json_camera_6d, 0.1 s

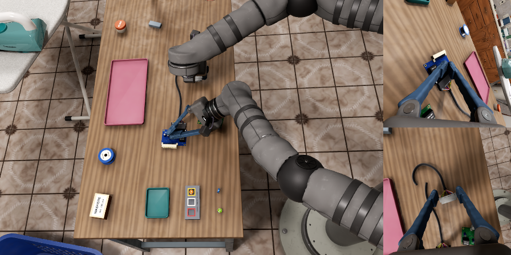R 11 -180 1167, 12 0 99, 99 4 -12, 49. L -61 17 1107, -75 40 52, -58 -78 -24, 0. Camera 1027, -10 -41 -91
{"right": {"position": [0.011, -0.180, 1.167], "rotation": [0.038, -0.999, -0.009, 0.992, 0.039, -0.120], "gripper": 0.049}, "left": {"position": [-0.061, 0.017, 1.107], "rotation": [-0.310, 0.484, -0.818, -0.580, -0.778, -0.241], "gripper": 0.000}}

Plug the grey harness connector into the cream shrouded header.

{"right": {"position": [0.002, -0.197, 1.119], "rotation": [-0.012, -1.000, 0.003, 0.994, -0.012, -0.105], "gripper": 0.039}, "left": {"position": [-0.057, 0.026, 1.117], "rotation": [-0.316, 0.483, -0.816, -0.592, -0.773, -0.228], "gripper": 0.000}}
